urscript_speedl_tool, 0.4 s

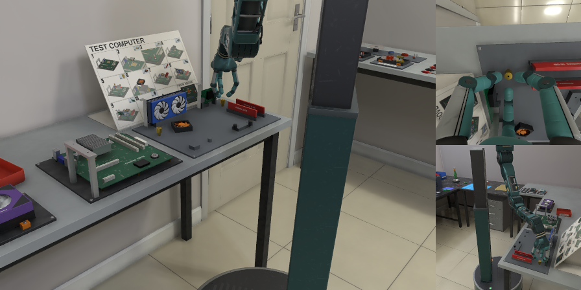R 31 524 1569, 0 100 0, 27 0 -96, 27, tips 0 -22 153, 19 11 153, -19 11 152. Base. Camera 579, 1 43 90, 100 -2 0

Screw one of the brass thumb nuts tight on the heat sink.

speedl(in_tool([0.002, 0.000, 0.049, 0.00, 0.00, 0.00]), a=5)
rq_move(208)
set_thumb([0.000, 0.000, 0.000])
set_index([0.000, 0.000, 0.000])
set_middle([0.000, 0.000, 0.000])
set_base([0.000, 0.000, 0.000])
